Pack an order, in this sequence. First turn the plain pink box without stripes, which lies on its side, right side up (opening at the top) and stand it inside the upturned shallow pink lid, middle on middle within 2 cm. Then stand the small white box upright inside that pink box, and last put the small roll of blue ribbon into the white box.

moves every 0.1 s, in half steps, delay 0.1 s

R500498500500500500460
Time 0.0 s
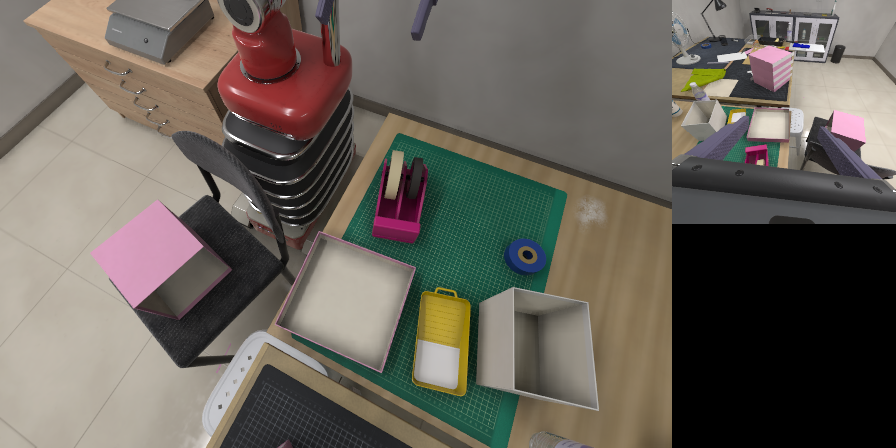C566 R510570355468557424411510545128

R484514492501508498460
R457540478502518496460
R431564464504530495500
R414576456505538494460
R408584451506542492460
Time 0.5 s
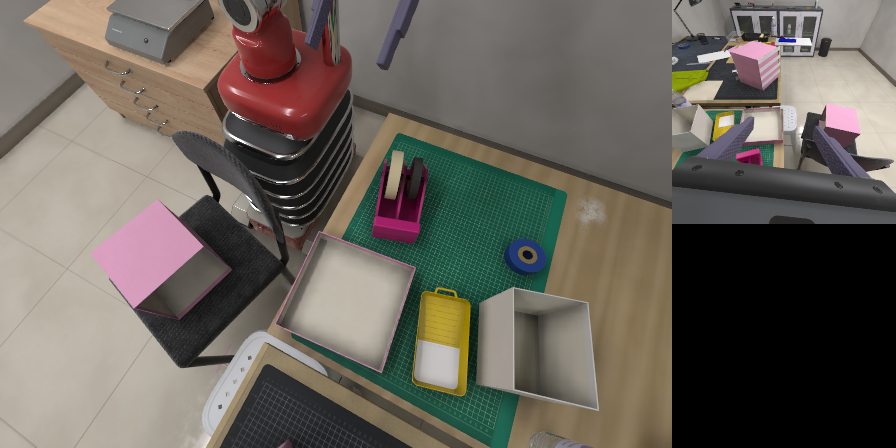C566 R501579350459560431419512558105

R404586449506544492460
R407586448508546493460
R409588449508546493460
R413590449506546492460
R413592449506546492466
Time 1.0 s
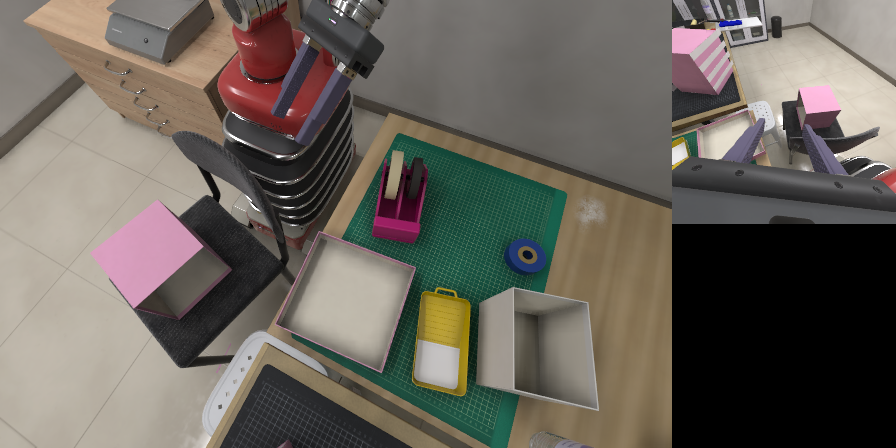C566 R477602337441567455448512585066

R418594449505544494500
R420596448505544494500
R426598451503544493500
R426600451503544493500
R429602454503544493500
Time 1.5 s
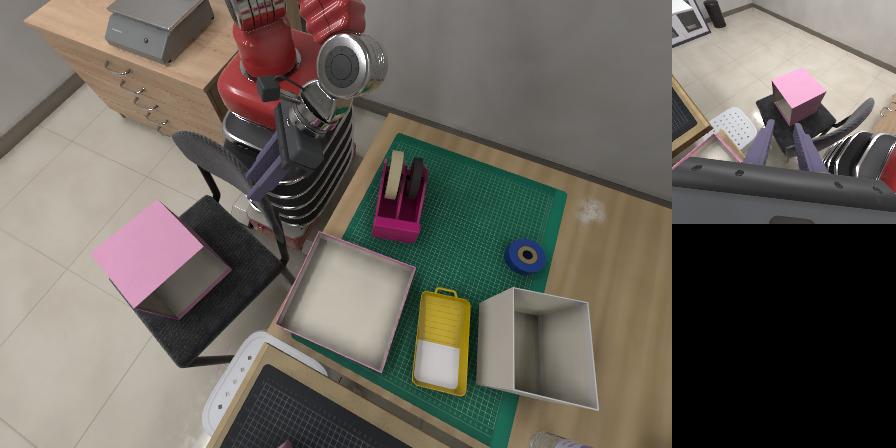C566 R456627324433573483486510599036

R431604453502544492500
R436606457502544492500
R438608458502542492500
R438610463502542492500
R439612465502542492500
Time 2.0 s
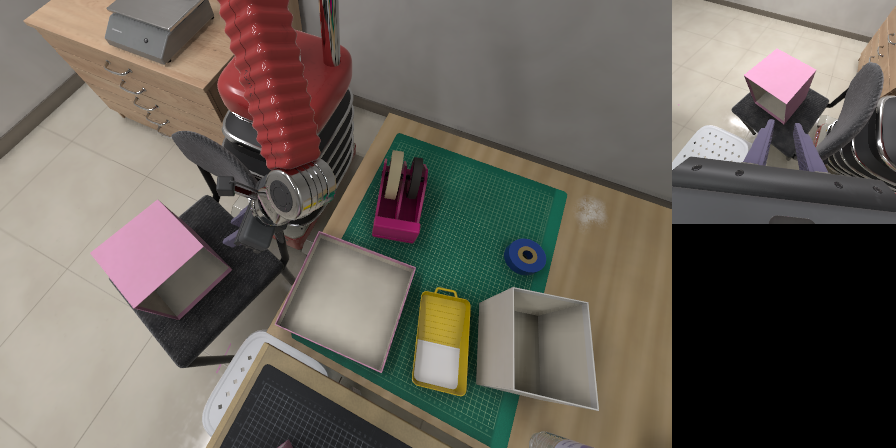C566 R439654314438577511525506597036

R442616473500542491500
R443618480500542491500
R443610494500540491500
R446600508501538494500
R454578523501530494500
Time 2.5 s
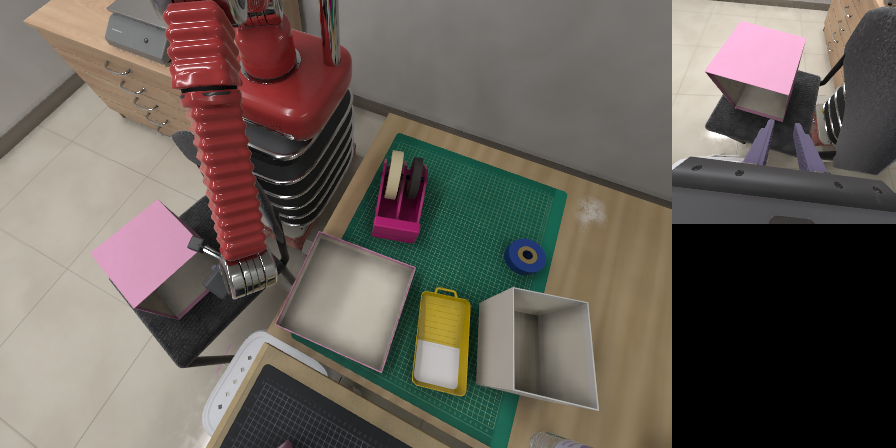C566 R423686310453581535562501579036

R462556529500518496500
R477530522499508497500
R491512511
hold
hold
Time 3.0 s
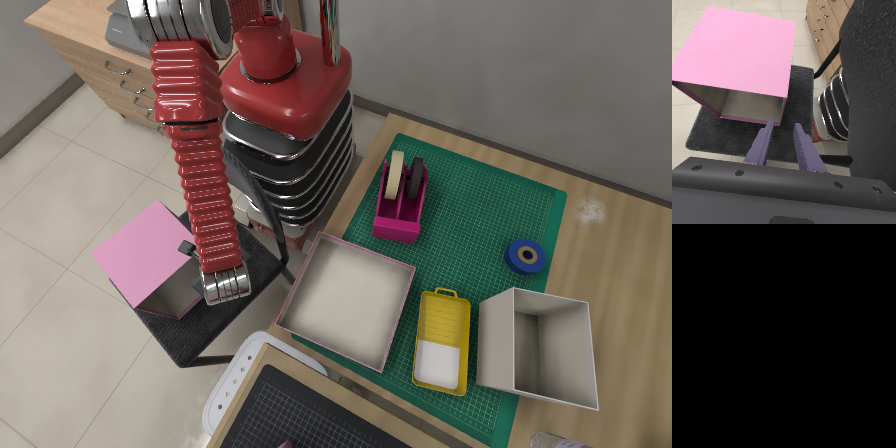C566 R417695314458582539568500573036

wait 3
R501496503
hold
hold
R500496500
hold
hold
R483518514
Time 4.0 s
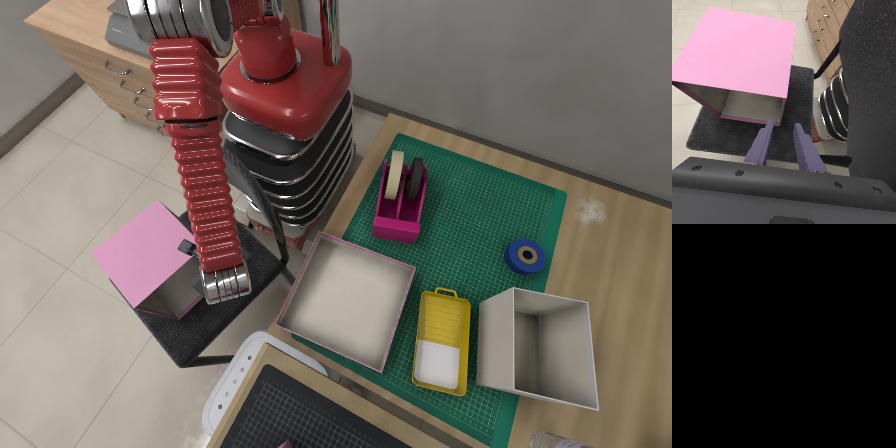C566 R417694314458582539568500573036

R462538529
R449552540
R450548541
R456544539
R463534533
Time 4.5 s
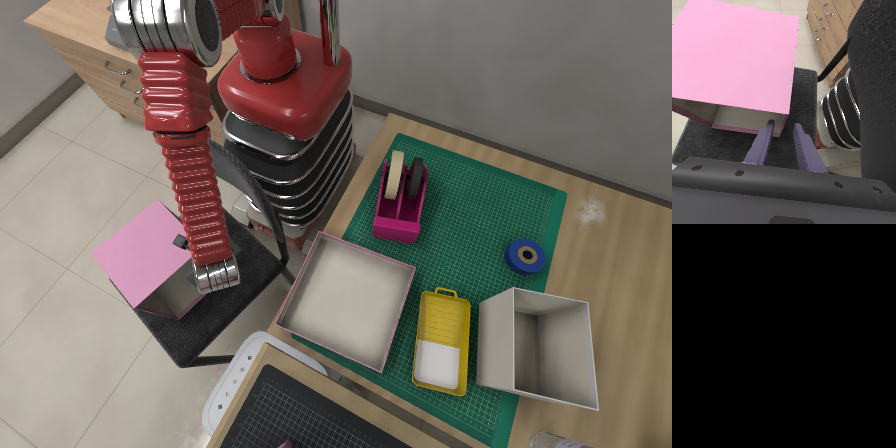C566 R408704322458582540568499573036

R472526527
R480518519
R488510512
hold
hold
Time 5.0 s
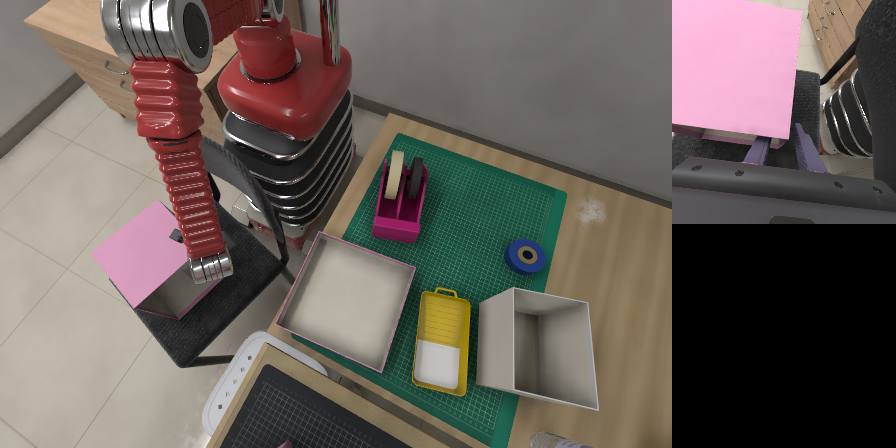C566 R402710327458582539568500573036

hold
R502496501500500500464
hold
hold
R500498500
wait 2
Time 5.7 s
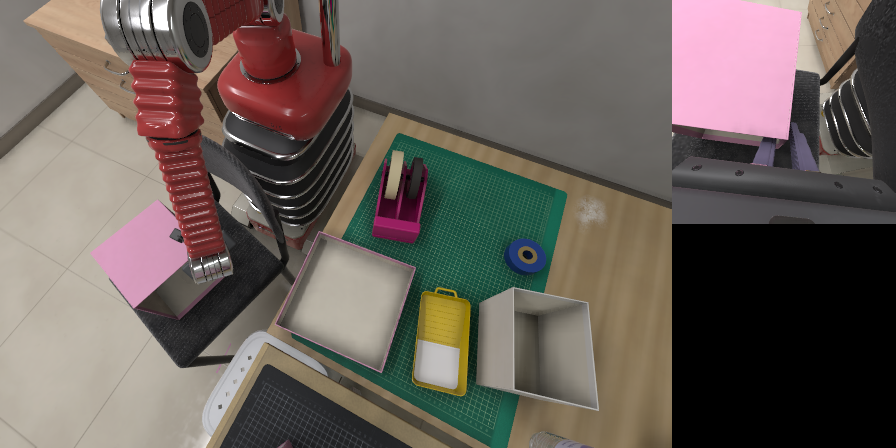C566 R402710327458582539568500573016

hold
hold
R499490502
R499474502
R499450502498500495500
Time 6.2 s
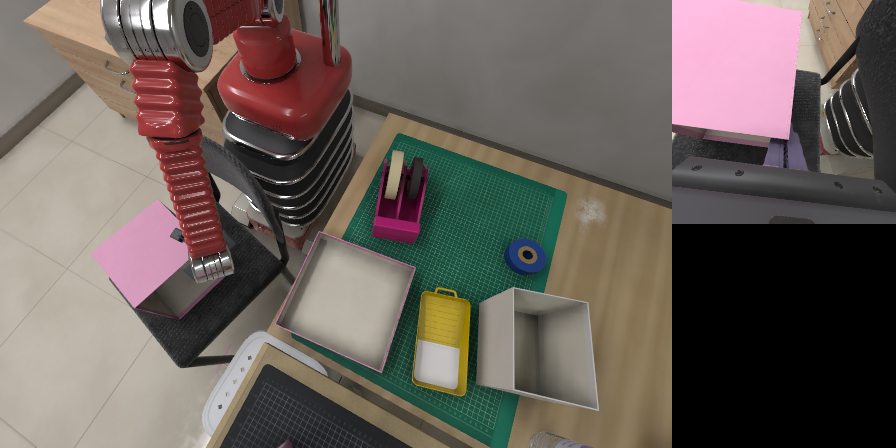C566 R402710327458582539568500573003

R502426501493498492500
R506402496487498485500
R516388490481496480500
R522382486477496478500
R529380485477496478500
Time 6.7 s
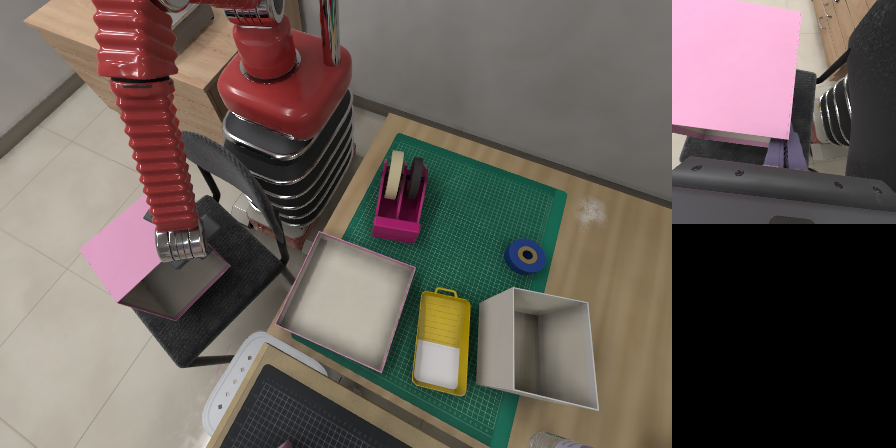C566 R404692326469590531566497575003

R534382483477496478500
R539382483477496478500
R543384482474494479500
R547384480474494479500
R551386480474494479500
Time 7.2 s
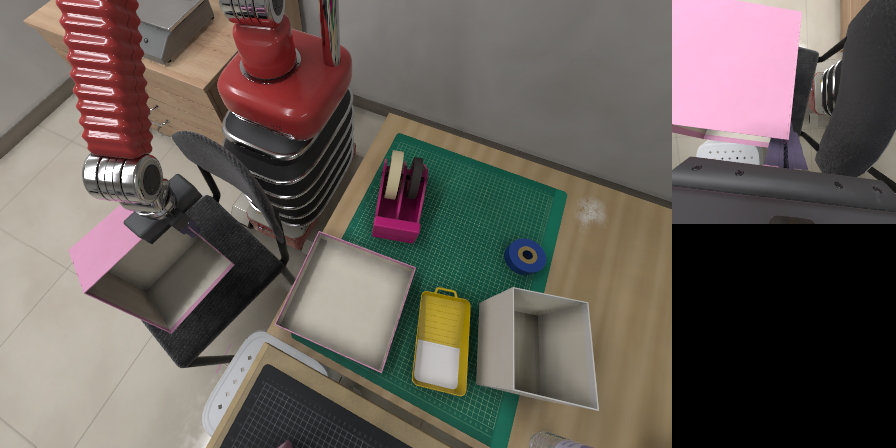C566 R413663322489599509562499578003

R556386479474494479500
R561388482474492479500
R566390482475492478500
R571394480475490478500
R575396480476490476500
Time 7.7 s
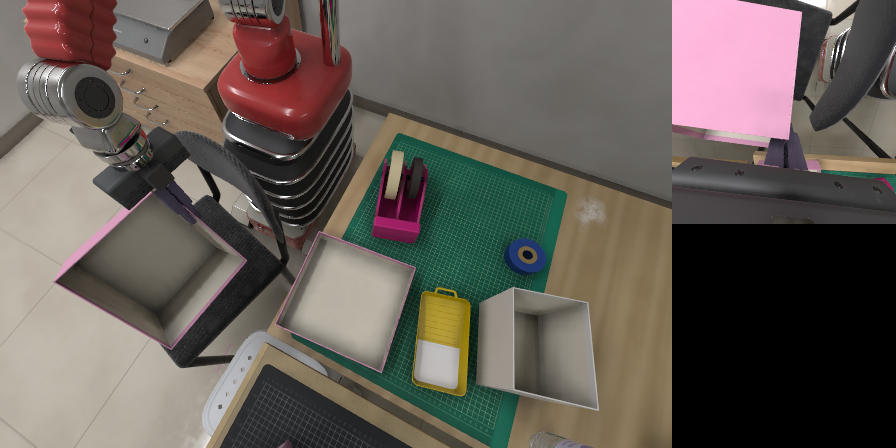C566 R429633317513598485557505582003

R582400480476490476500
R588404481479490475500
R594408482479490473500
R600414480482490472500
R606422480485490471500
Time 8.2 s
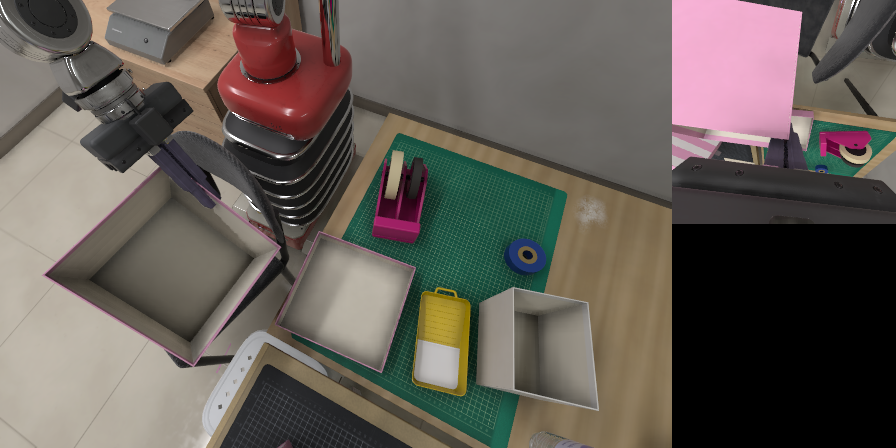C566 R448612312535589471551508586003

R613432484487490470500
R618442484488492468500
R623454486491492467500
R626472490496492465500
R626492494499494464500
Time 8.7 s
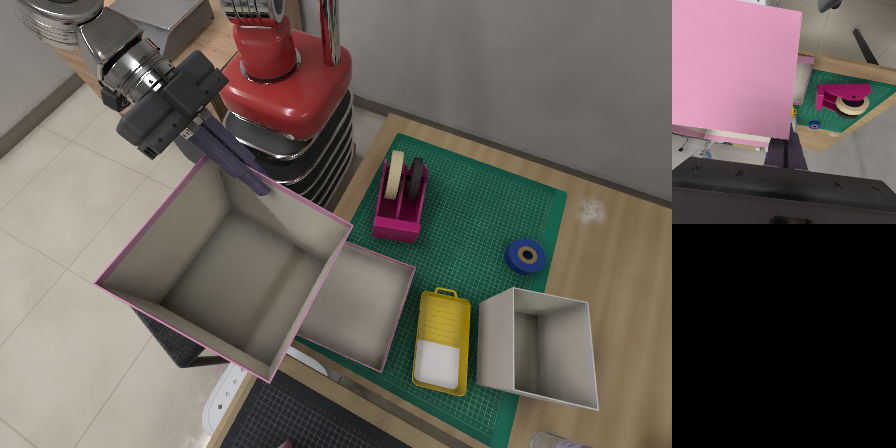C566 R477597308560573467545504589003

R614518497500496467500
R594540501498496471500
R562550504499498478500
R531548503500498487500
R512534503498500495500
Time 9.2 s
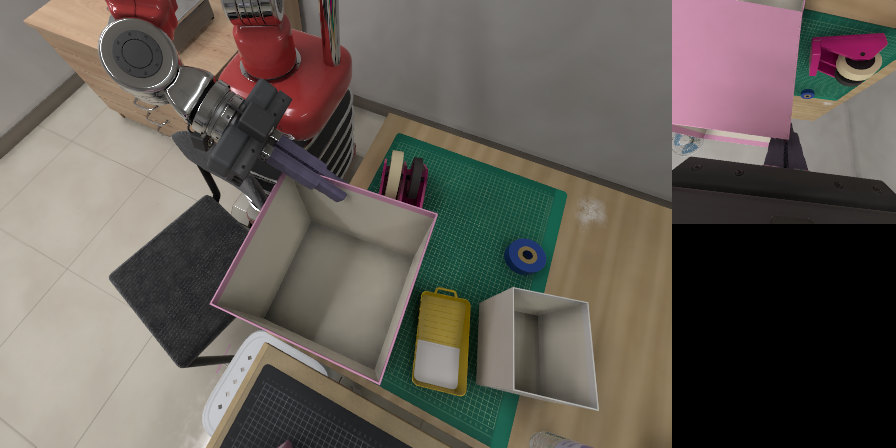C566 R502602308579553469540493591003

R502518501
hold
R500496500
hold
hold
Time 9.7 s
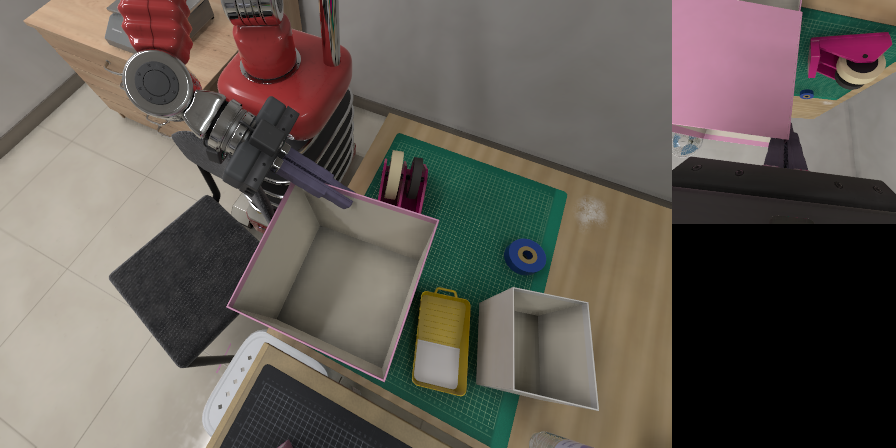C566 R503607308580552469540492591003

R500496500496500500500
R501504503
R504518506496498500500
R505528504
R503530503
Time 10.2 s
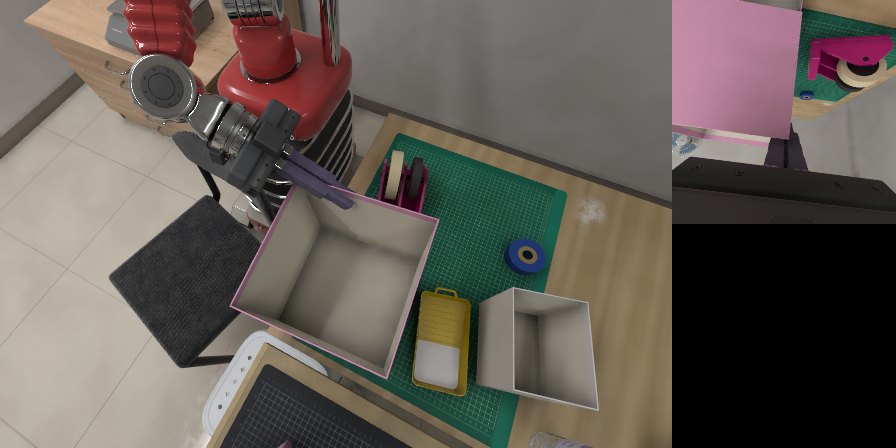C566 R504610309580551469539494592003

R497526501
R492522498
R487516494
R489512495497500503500
R495514497496500505500
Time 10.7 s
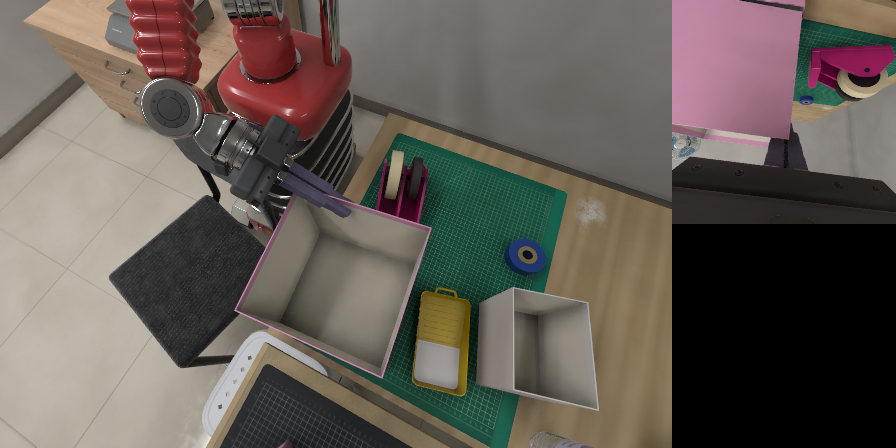C566 R502616308580551469539494592003

R502518501495500506500
R507522503495500506500
R511522505494500508500
R511526505495500506500
R509528504496500505500
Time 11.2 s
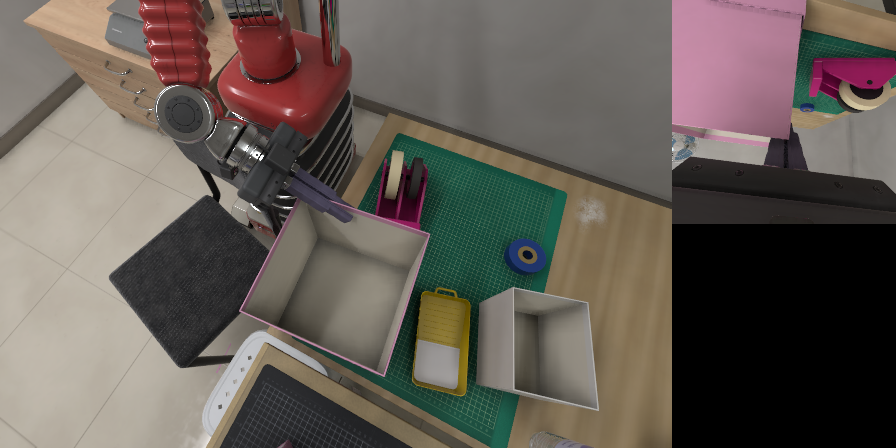C566 R504623309577555468539499592003

R507526503497500503500
R505522504497500505500
R503516503
hold
R500502500
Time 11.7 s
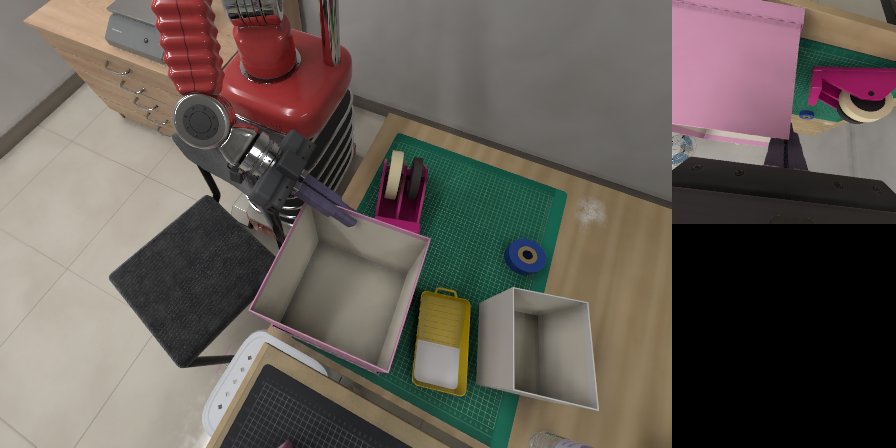C566 R505628309575557467539501592003

hold
hold
R500496500
hold
hold
hold
R500498500500500500533
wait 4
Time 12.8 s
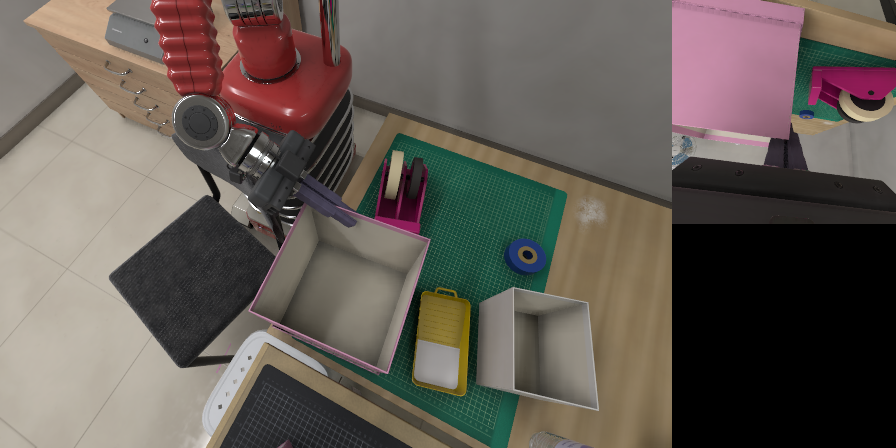C566 R505628309575557468539500592003

hold
hold
hold
hold
hold
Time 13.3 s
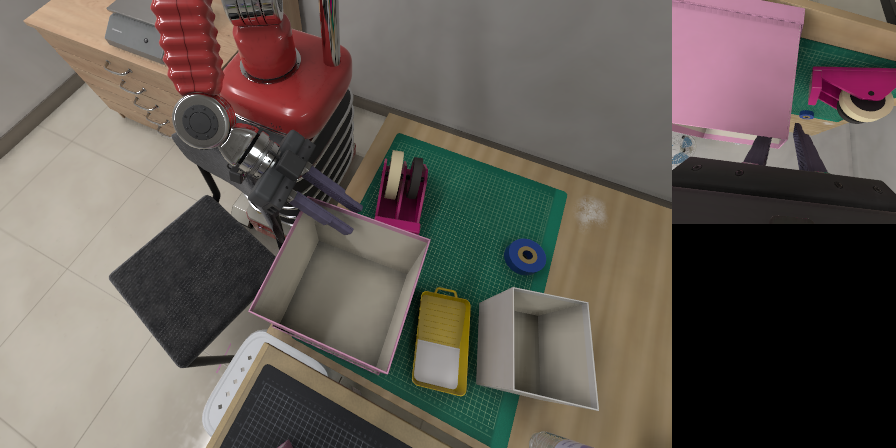C566 R505628309575557468539501592036

R495490502
R482474510
R473454512502502501500
R470434508504510500500
R484426497510518502500
R516432483514526502500
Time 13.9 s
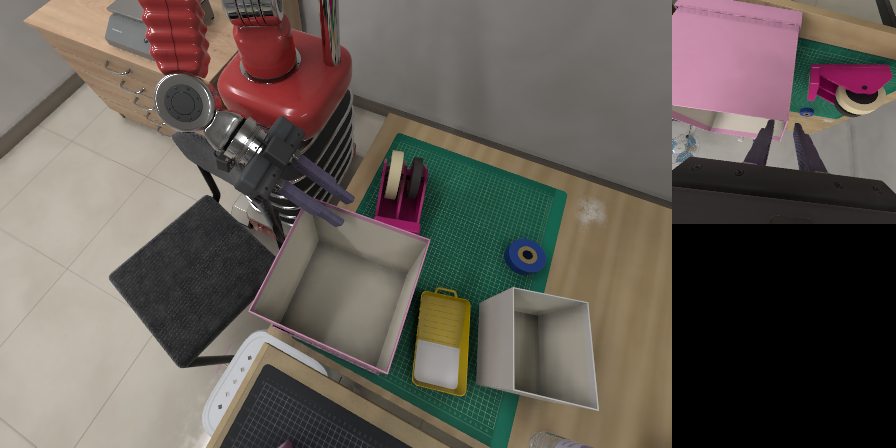C566 R501620311574558466542499591036

R549444470519528502500
R569456466519528502500
R571464465517528501500
R571474469515526500500
R569480470514524502500
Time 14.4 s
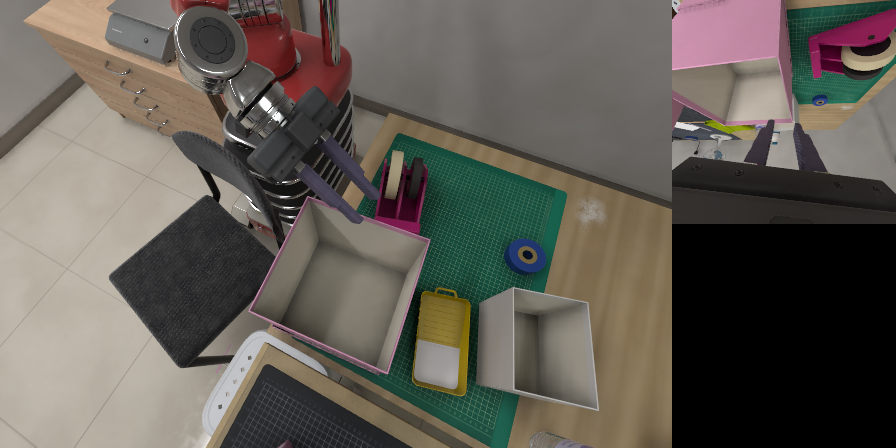C566 R511607304564565459562488578036

R565484473512522503500
R562488476510522502500
R556492479509520504500
R553492480509520504500
R550494481509518504500
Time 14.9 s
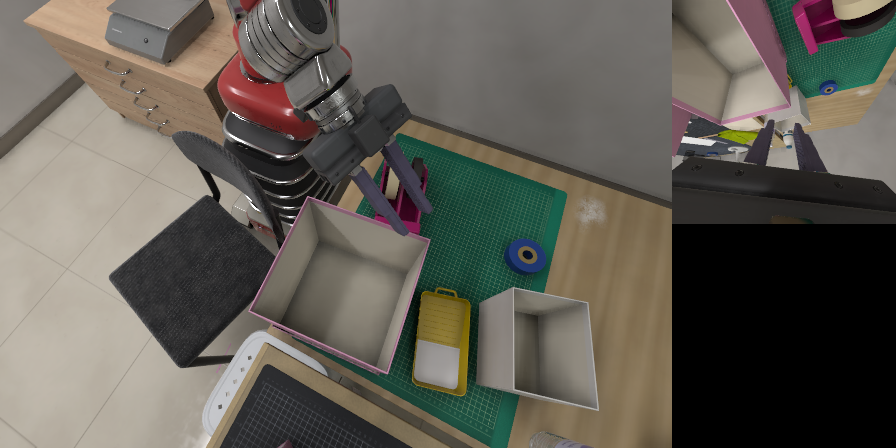C566 R527604297553571454576483563036

R550496481507518503500
R548498482505518504500
R547498484505518504500
R547500484505520504500
R547502484506520505500
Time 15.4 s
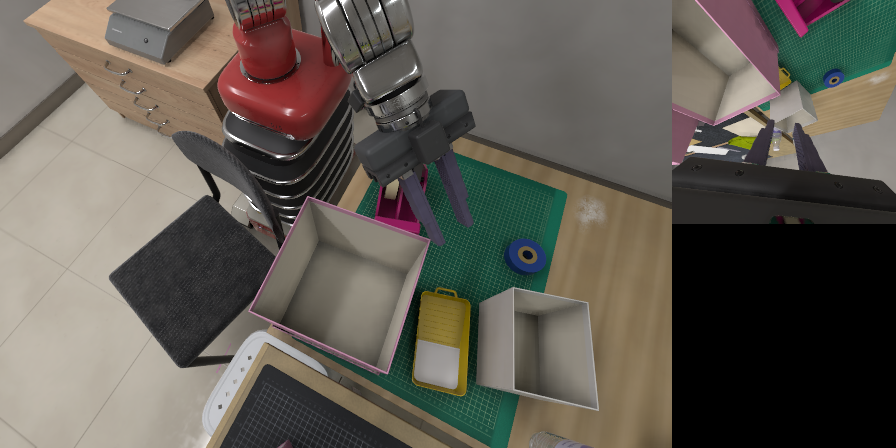C566 R540604292543576451586483549036

R549506485506520505500
R550508483506522507500
R554510483506524507500
R558512480505528509500
R562518480505532509500
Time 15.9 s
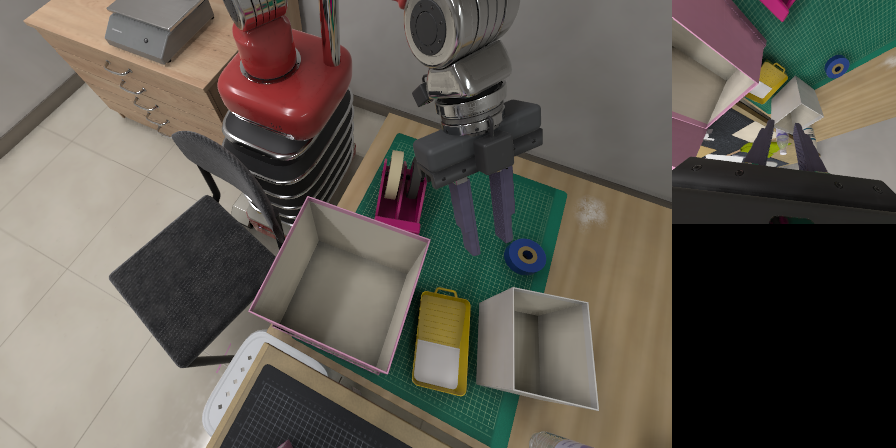C566 R552605288529581448594486531036

R565524479506536511500
R561532477506540511500
R557540478506542511500
R545548479504540511500
R532552477505538509500
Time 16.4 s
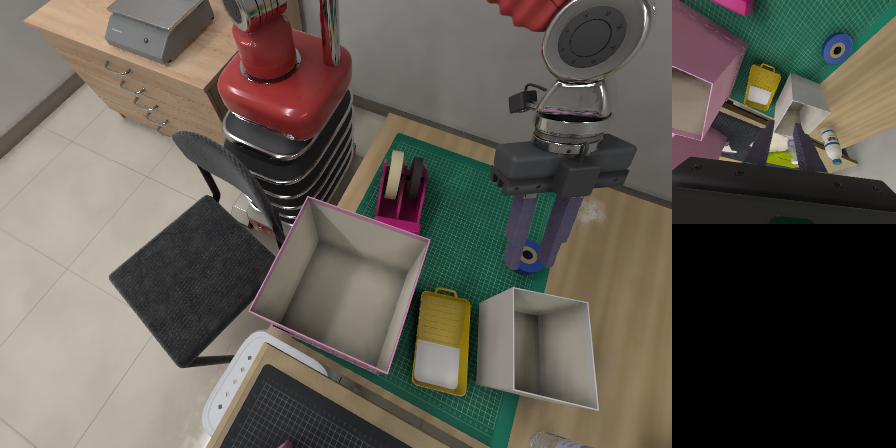C566 R567613282504585448600495499036

R513550477504528506500
R500546480503518503500
R495526487502508501500
R498510495500504500500
hold
